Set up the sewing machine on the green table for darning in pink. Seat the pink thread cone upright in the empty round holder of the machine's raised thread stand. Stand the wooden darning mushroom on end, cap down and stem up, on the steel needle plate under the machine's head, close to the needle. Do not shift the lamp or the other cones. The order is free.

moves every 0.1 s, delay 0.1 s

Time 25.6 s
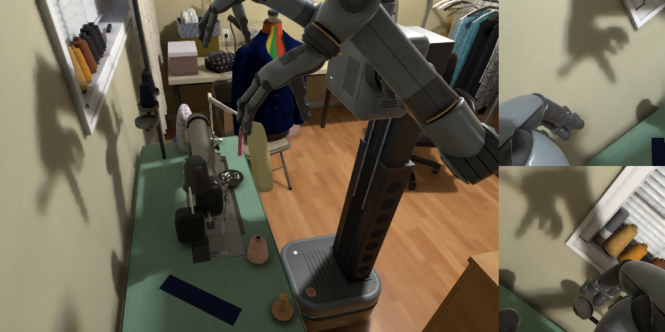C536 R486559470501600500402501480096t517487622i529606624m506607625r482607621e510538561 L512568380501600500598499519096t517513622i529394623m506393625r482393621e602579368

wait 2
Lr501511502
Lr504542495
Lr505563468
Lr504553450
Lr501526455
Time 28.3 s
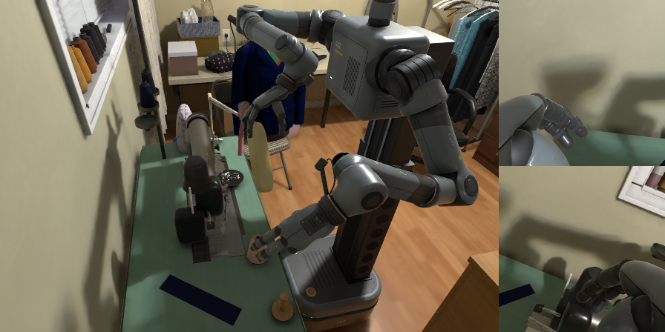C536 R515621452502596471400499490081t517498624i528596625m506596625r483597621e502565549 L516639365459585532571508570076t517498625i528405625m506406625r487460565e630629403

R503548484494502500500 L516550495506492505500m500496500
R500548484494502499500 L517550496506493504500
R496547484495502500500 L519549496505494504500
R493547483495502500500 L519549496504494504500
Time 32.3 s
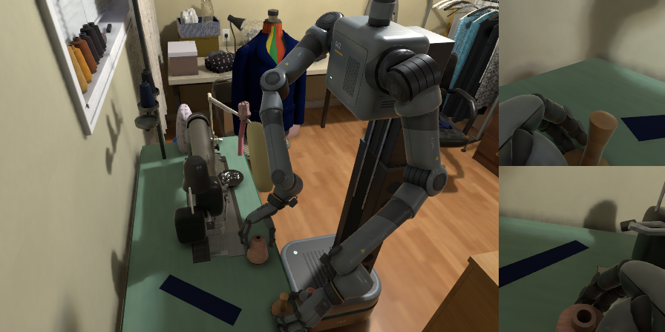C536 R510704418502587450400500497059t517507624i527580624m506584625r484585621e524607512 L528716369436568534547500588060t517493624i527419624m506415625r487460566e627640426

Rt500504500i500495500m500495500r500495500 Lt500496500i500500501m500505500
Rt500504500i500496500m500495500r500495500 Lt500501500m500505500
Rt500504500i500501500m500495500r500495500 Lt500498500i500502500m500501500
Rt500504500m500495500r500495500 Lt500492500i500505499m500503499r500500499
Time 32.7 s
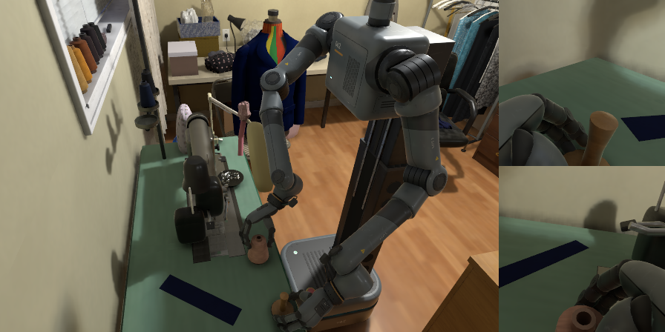C536 R510704418502587450400500497049t517512624i526576624m506578625r485578621e524607512 L528716369436568534547500588057t517493624i527420625m506420625r487460566e627640426

Rt500505500m500499500r500495500 Lt501485499i499507498m500505498r500500497
Rt500503500i500497500r500495500 Lt501484499i500507499m500506498
Rt500509499i499494500m500497499 Lt501483499i499508499m500507499r500500497
Rt500513498i499491499m500495498 Lr500500497
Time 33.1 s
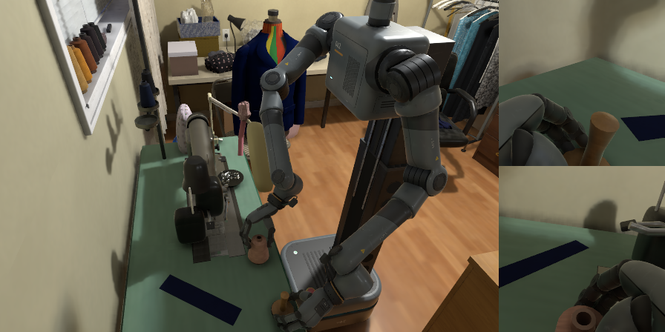C536 R510704418502587450400500497048t517513624i526576624m506578625r485573621e524607512 L528716369436568534547500588054t517491624i527421624m506420624r487460564e627640426

Rt500514498r500499500 Li499509499
Rt501515498i499492499m500492499r500497500 Lr500500497
hold
Ri499492499 Lr500500497
hold
R500499500
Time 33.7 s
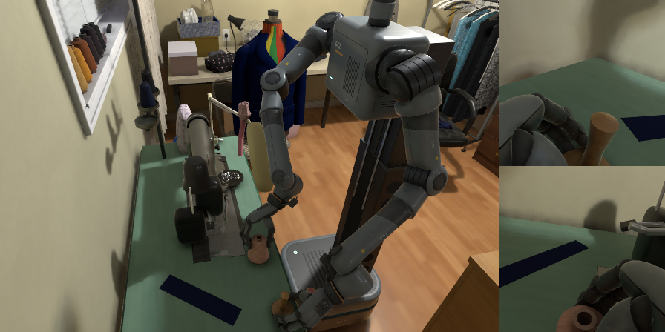C536 R510703418501587450400500497045t517514624i526574625m506577625r485569621e524607512 L528716369436568534547500588053t517491624i526421624m506421624r487460559e627640426

R500491500 Lr500499499
R500481500
R499473501499501500500e486486508
R498469501e485485509 Lr500499499
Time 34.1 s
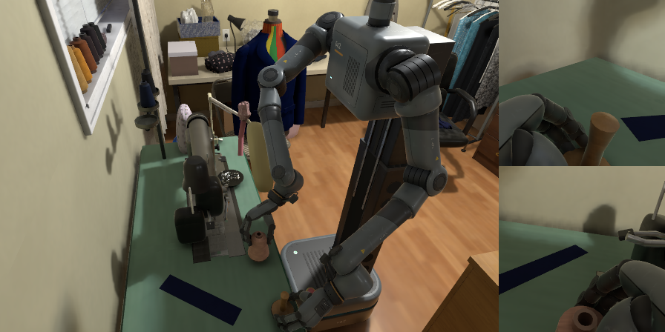C536 R510697418501586450400500498044t517514624i526574625m506577625r485569621e520604514 L528716369436568534547500588053t517491624i526421624m506421624r487459557e627640426

R498466502500501500500e485482508
R497463502500502500500e485480508
R495456503500503500500
R494450504500503500500
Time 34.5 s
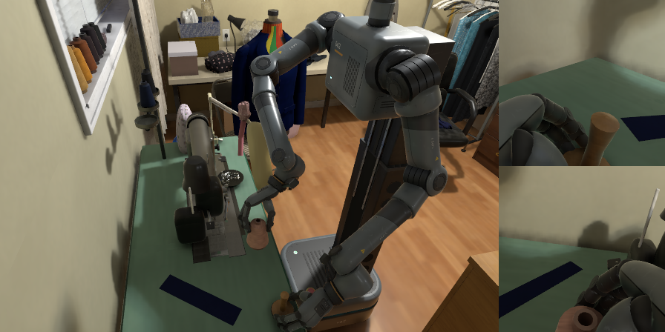C536 R508680420500586450400500501044t517514624i526574625m506577625r485569621e513595518 L528716369436568535547500588053t517491624i526421624m506421624r487458557e627640426

R494446504500503500500
R494446504500503500500
R494445504500503500500
R494445504500503500500
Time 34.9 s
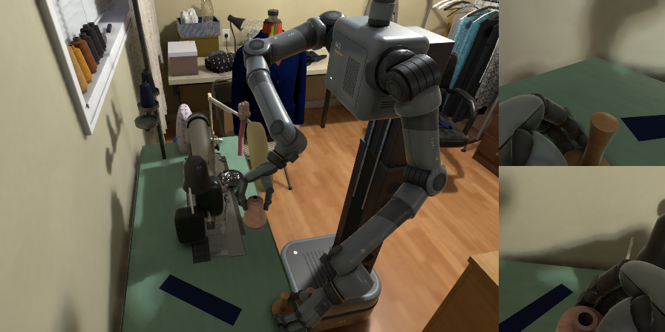C536 R506657421497586450400500506044t517514624i526574625m506577625r485569621e507581522 L528716369436568534547500588053t517491624i526421624m506421624r487458557e627640426

R493445505500503500500
R492445506500503500500
R489446508500503500500e495476515
R485448510500504499500 L500498500
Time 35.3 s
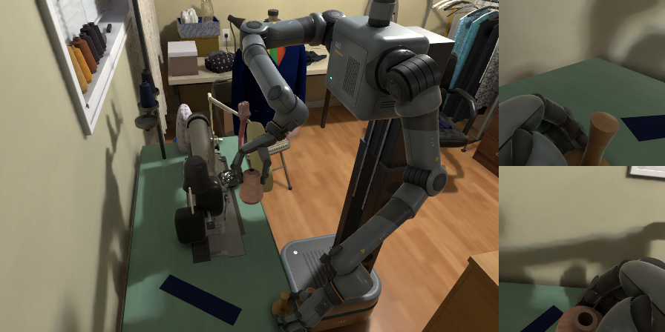C536 R502634424494586450401499510044t517514624i526574625m506577625r485569621e504569528 L528716369436568535547500588053t517491624i526421624m506421624r487458557e627640426

R481450514500504499500 L500491500
R477452516500504500500 L500484501
R472456520500505500500 L497482508500502500500
R469461523500505500500 L493484516500504500500
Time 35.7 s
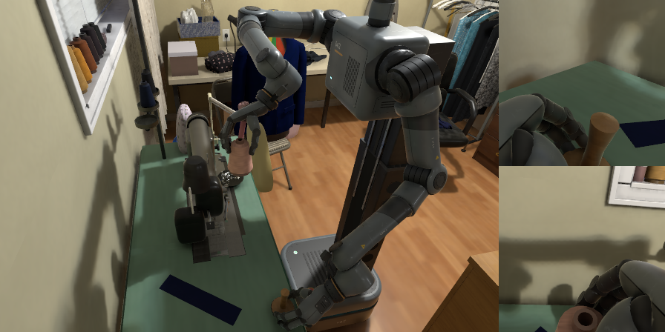C536 R492614431492586450401500517044t517514624i526574625m506577625r485569621e503559537 L527711370436568535548500587053t516491624i526421624m506421625r487458557e629640429

R464468526500505500500t503515498 L487490525500506500500e505498502
R461474527500505500500 L483496533500508500500e504498499
R458480529500505500500 L480500540500509500500e499500502
R456485530500505500500e500504528 L477500545501510500500e497501501
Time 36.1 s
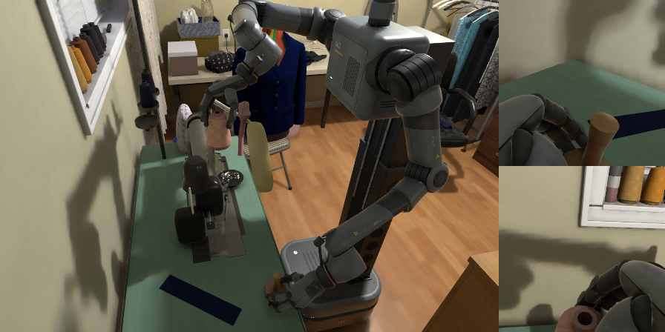C536 R476602442488587451403500524044t518514624i526574625m506577625r485569621e503555549 L521708384441569542558500582053t516491624i526421624m506421625r487458557e630640431

R456491531500505500500e500508526 L476500546500512500500e496501497
R455495532500504501500 L476500546500512500500e494502498
R456496531500504501500 L476500546500512501500e490504501
R456497532500504500500 L476500546500512501500e488505502
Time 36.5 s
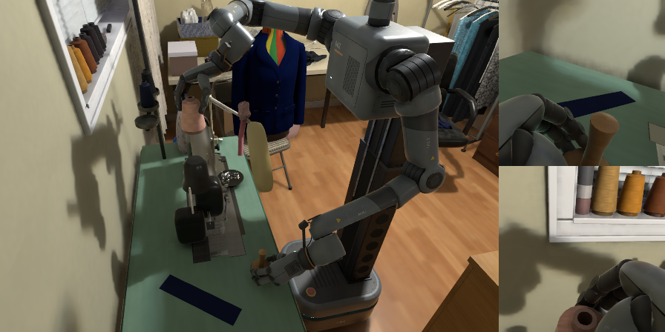C536 R456599456485586452405500530044t518514624i526574625m506577625r485569621e504557559 L510708404448568552571500570053t516491624i526421624m506421625r487458557e627641431

R456498532500504500500t500515498m500493498 L478501543500511500500e488504498
R456498531500505500500 L478501539500509500500e487503495
R459498529500505500500 L480503535500507500500e486503497
R463499526500504501500 L482503531500506500500e486503499
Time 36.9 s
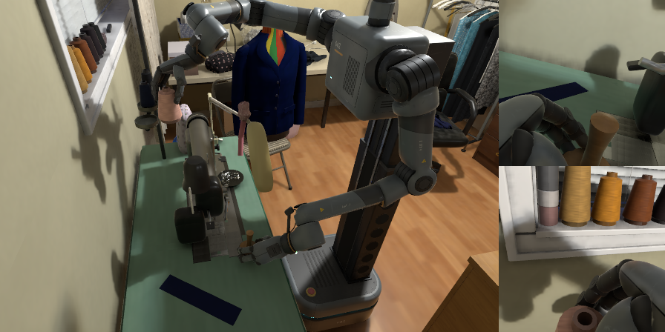C536 R439599468483587453407501535044t517514624i526574625m506577625r485569621e504558564 L502709420455568558579500561053t516491624i526421624m506421625r487458557e622642430

R467500523500503501500 L483504529501504500500t503484499r500499500e486504501
R471501521 L483504529501503500500e485504502
R474505519500501500500 L482504529500503500500e483504507
R475509518 L483504527499503500500
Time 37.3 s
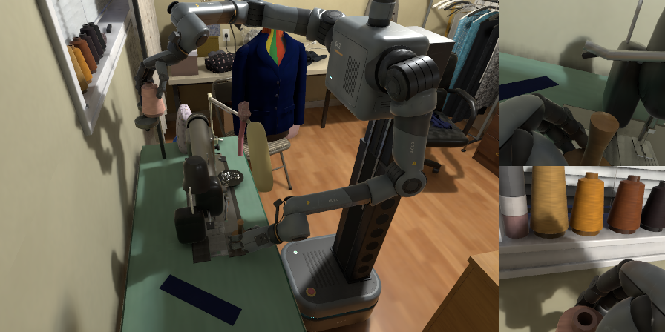C536 R425599477481587454408500538044t517514624i526574625m506577625r485569621e505560566 L495711433459568561583500555053t517491624i526421624m506421625r486457557e616644430

R479510515 L486504522500502500500
R485507511 L490503516500502500500
R493503506 L495502509
hold
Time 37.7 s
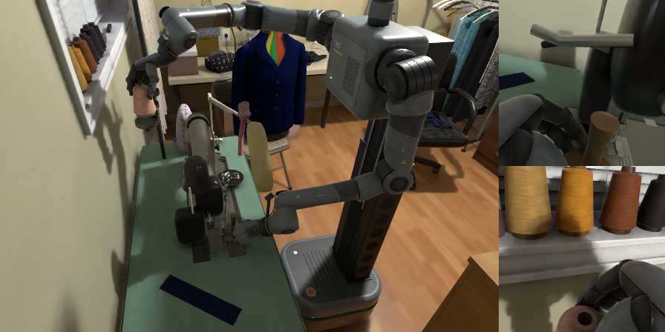C536 R417603483481587454408500539044t517514624i526574625m506577625r485569621e505563567 L489713442462568562585500552053t518491624i526421624m506421625r486457557e609645435

hold
Lt500484499i499508500
R500499500500501500500
hold
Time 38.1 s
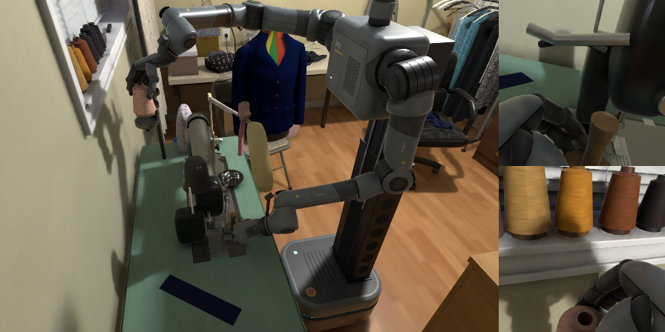C536 R417603483480587454408500539044t517514624i526574625m506577625r485569621e505563567 L489713442462568562585500553053t517491624i526421625m506421625r486457557e609645435

R499502499503500501500 L499501502
R498507496509500502500 L495503505
R498509494513500502500 L493504507
R499508494513500502500 L493505506
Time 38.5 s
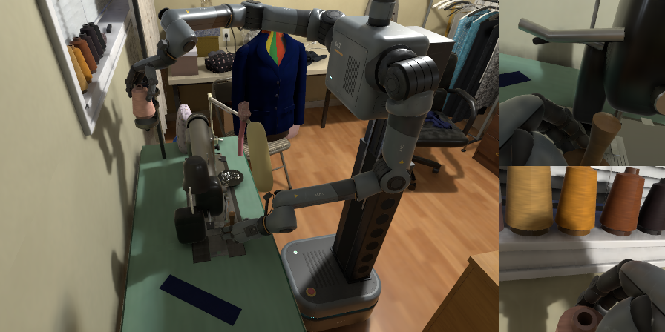C536 R416606483479591464408494539044t517514624i526574625m506577625r485569621e503562562 L488714444462568562585500553053t516491624i526421625m506421625r486457557e607646436

R500506496509500502500 L494506504
R501505499 L496505504
R502503499501500500500 L499503503
R502502498 L500501501
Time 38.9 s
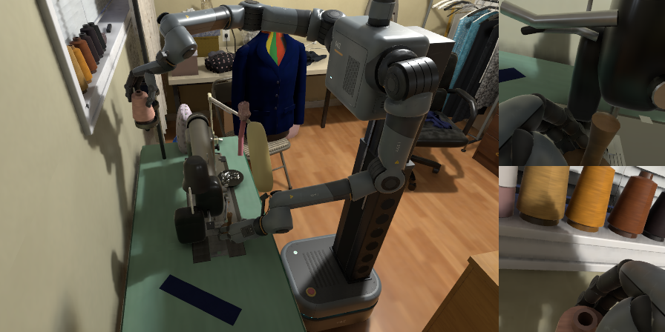C536 R416608482477593471408489538044t517514624i526574625m506577625r485569621e503561559 L486716445462568562585500553053t516491624i526421625m506421625r486457557e605646437

R501501497
R501502496
R501502495500501500500
R501503495500503500500
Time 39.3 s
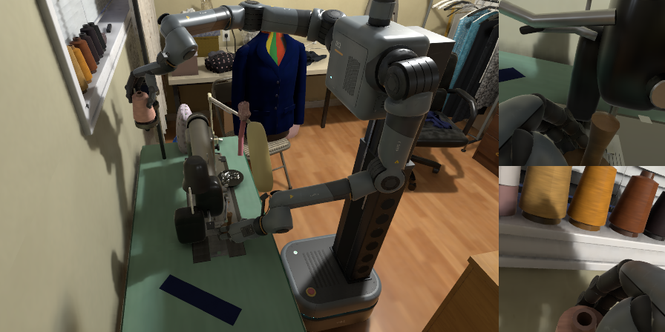C536 R417608481477593472408489539044t517514624i526574625m506577625r485569621e503561558 L486716446462568562585500552053t517491624i526421625m506421625r486457557e604646437

R501504496499507501500
R500505498498511501500r500498499
R500505500497515501500
R499506502496516501500 L499501500
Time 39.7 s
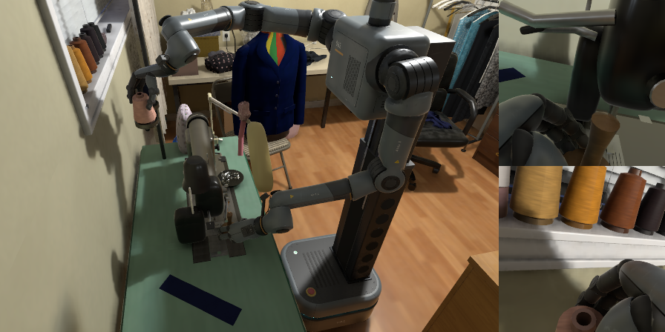C536 R417609480471592473416488553044t517514624i526573625m506576625r485569621e502561553 L486716446462568562585500553053t517491624i526421625m506421625r486457557e604646437

R498506504495517501500
R498507505494517500500
R499503505494516500500
R501503505494515500500t503516498r500500501
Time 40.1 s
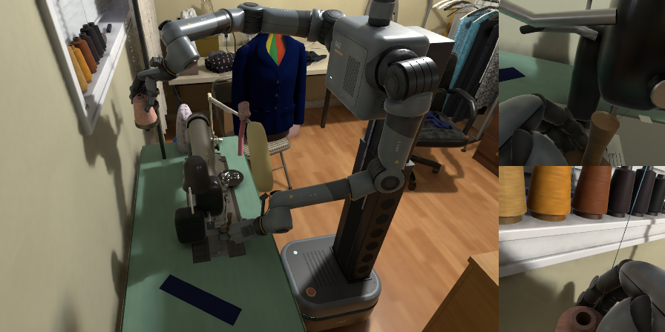C536 R417611481463589474431493572045t517514624i526573625m506576625r486568620e502562549 L486716446462568562585500553053t517491624i526421625m506421625r486457557e604646437

R500503505494513500500
R500504504495511499500
R500503503496508499500
hold
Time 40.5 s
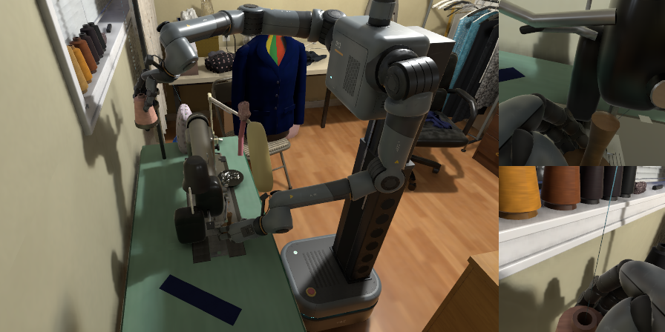C536 R417612483460588473444499583044t517514624i526573625m506577625r486568621e502563548 L486716446462568562585500553053t517491624i526421625m506421625r486457557e604646437

hold
R500502500t501511499i500495499m500495499 Lt501488499i500506499m500505499
Rt500504500i500498500m500498500 Lt500496500i500502500m500502500
Rt500499500i500501500m500501500r500501500 Lt500501500i500499500m500499500
Rt500499500i500501500r500502500 Lt500501500i500499500
Rt500498500i500502500m500502500r500503500 Lt500502500i500498500m500498500
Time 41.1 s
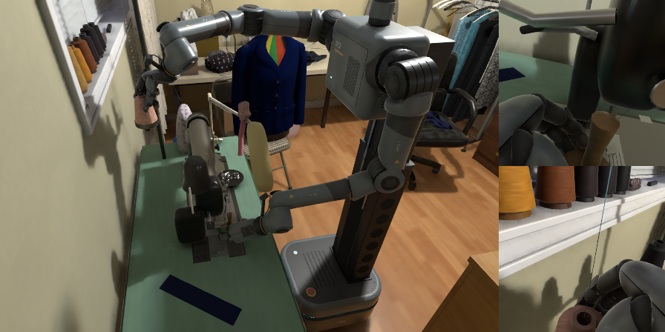C536 R417612483459587473444499583047t518513624i526575625m506578625r485569621e502563548 L486716446462568562585500553056t517492624i527420625m506420625r486457557e604646437

Rt500498500i500502500m500503500r500503500 Lt500502500i500498500m500497500
R499501500t500495500i501507500m500506500r499507500 Lt500505500i501493500m500492500r500501501
Rt499491500i501513500m500510500r499516500 Lt500509500i501489500m500487500r500501505
Rt499489500i501515500m500512500r499516501 Lt500506500m500487500r500503507
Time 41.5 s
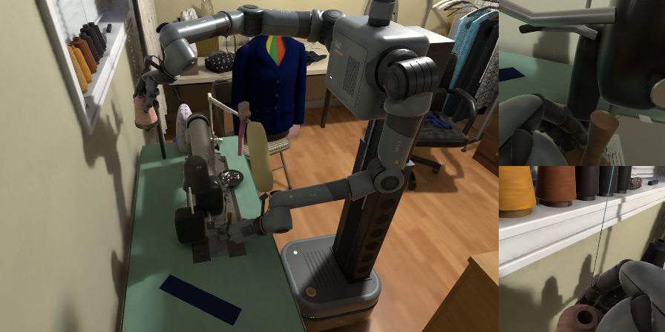C536 R417612483460588474444499583055t518509624i526579625m506582625r485574621e502563547 L486716446462568562585500553065t517496624i527415625m506415625r487458557e604646437

Rt499493500r499514500 Lt500502500r500502507
Rr499508499 Lt500498500m500499500r500501505
Lm500502500r500500503
Lm500503500
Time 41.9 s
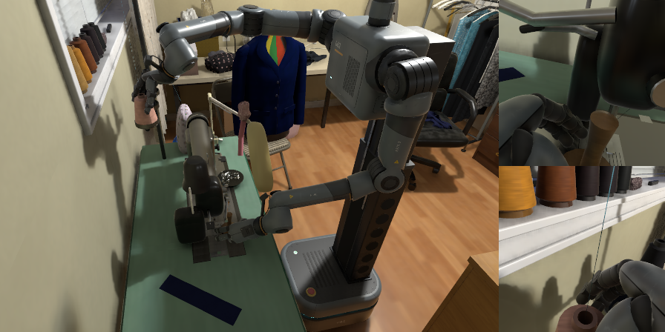C536 R417612483460588474444499583075t517501624i528592625m506592625r483592621e502563547 L486716446462568562585500553076t517500624i528408625m506405625r487460566e604646437

Lr500500501
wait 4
R501498500 L501499499
R503494502 L503495496
R506488504 L505492493
R509482505 L507489489
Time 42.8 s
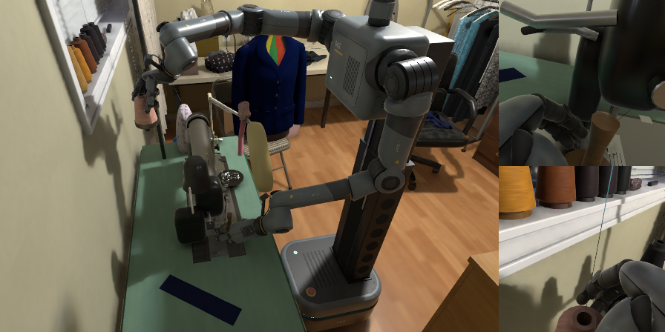C536 R417611484460588473444499583075t517501624i528592625m506592625r483592621e502562549 L486715444462568562585500553075t517499624i528408625m506407625r487460566e606646436

R510479506 L510488486e514498486
R510477507 L512488481e516496478
R511475507 L514487478e518494476
R513469507 L518484471e521492473
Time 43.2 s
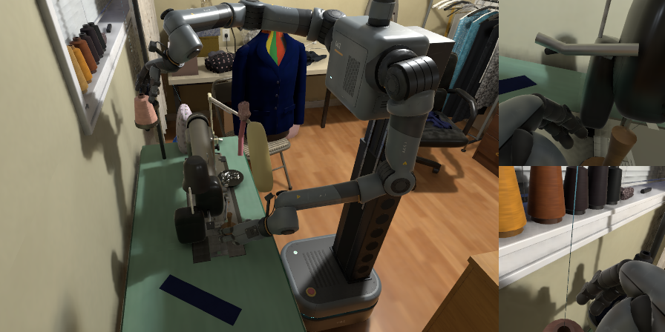C536 R422601487459587473444499583075t517501624i528592625m506592625r483592621e503557554 L491710437462568562585500553075t517499624i528408625m506407625r487460566e613644429

R515464509 L521481467e524488469
R516461510 L522481467
R515462510 L520483469
R512469508 L516486475
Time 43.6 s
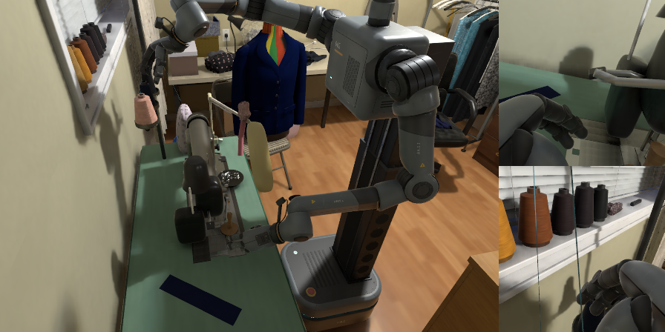C536 R427588490459587473444499583075t517501624i528592625m506592625r483592621e505551559 L498703425462568562585500553075t517499624i528408625m506407625r487460566e620640419

R508478506 L511489482
R504488503 L506495490
hold
hold
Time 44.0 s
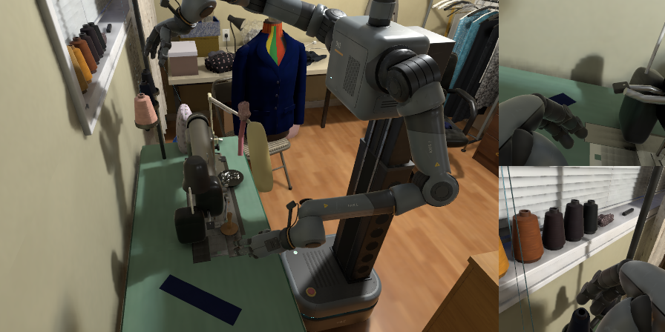C536 R431578492460588474444499583075t517501624i528592625m506592625r483592621e506547562 L504699417461568562585500553075t517499624i528408625m506407625r487460566e625635411

hold
hold
hold
hold
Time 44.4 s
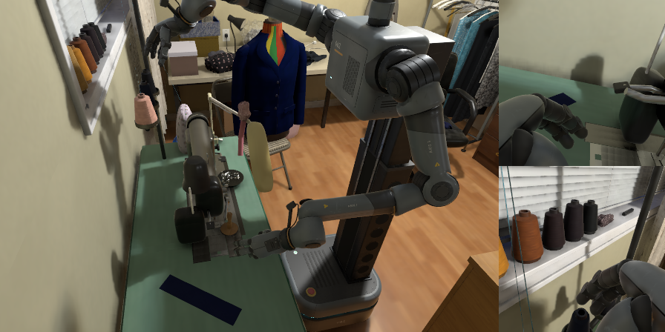C536 R431578492460588474444499583075t517501624i528592625m506592625r483592621e506547562 L503699417462568562585500553075t517499624i528408625m506407625r487460566e625635411

hold
hold
hold
hold
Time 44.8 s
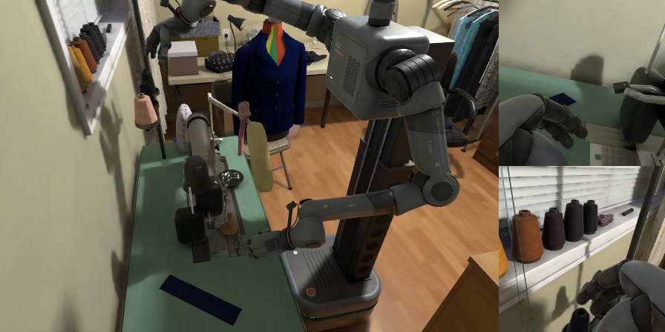C536 R431578492460588474444499583075t517501624i528592625m506592625r483592621e506547562 L504699417462568562585500553075t517499624i528408625m506407625r487460566e625635411

hold
hold
hold
hold
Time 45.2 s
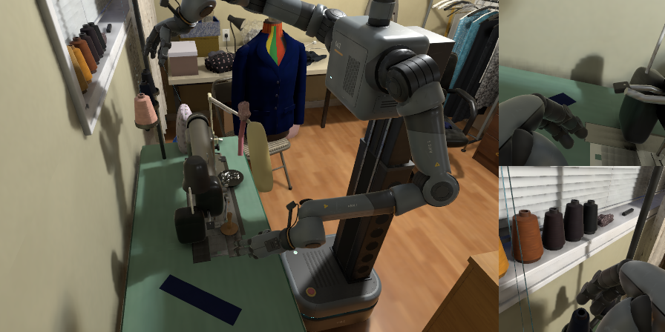C536 R431578492460588474444499583075t517501624i528592625m506592625r483592621e506547562 L503699417462568562585500553075t517499624i528408625m506407625r487460566e625635411

done
